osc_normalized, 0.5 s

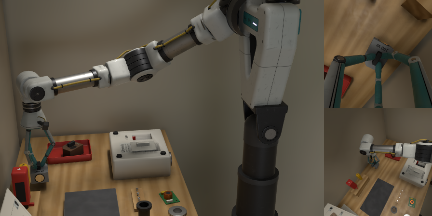R 683 -316 91, 0 0 -100, 100 8 0, 13, tips 0 -12 199, 12 7 200, -11 8 199. Base. Camera 479 1210 888, -14 -92 -37, -99 15 0

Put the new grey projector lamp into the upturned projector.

[-0.270, -0.128, 0.109, 0.001, 0.001, 0.271, 1.00, 0.000, 0.000, 0.000, 0.000, 0.000, 0.000, 0.000, 0.000, 0.000, 0.000, 0.000, 0.000]
